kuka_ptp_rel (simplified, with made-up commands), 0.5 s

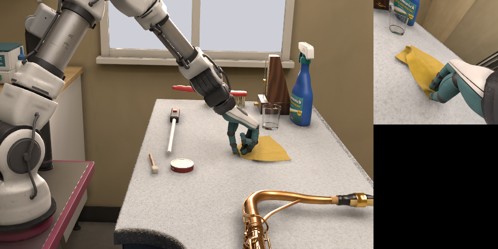R joints -51 31 -17 109 -50 13 79, 798 242 915, -1 0 -100, 100 8 -1, 7, tips 14 28 125, 24 49 125, 7 50 126, -10 40 66. Camera 663 -1022 1416, -2 95 -32, 100 3 2

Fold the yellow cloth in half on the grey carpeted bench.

PTP_REL {A1 0.74, A2 0.23, A3 0.61, A4 -0.60, A5 0.33, A6 0.23, A7 -0.64}
GRIP(0.0)
SET_thumb({thumb_x 1.2, thumb_y 18.2, thumb_z -6.2})
SET_index({index_x -1.8, index_y -3.5, index_z -2.1})
SET_middle({middle_x -1.0, middle_y -2.6, middle_z -3.4})
SET_ring({ring_x 0.0, ring_y 0.1, ring_z -3.8})
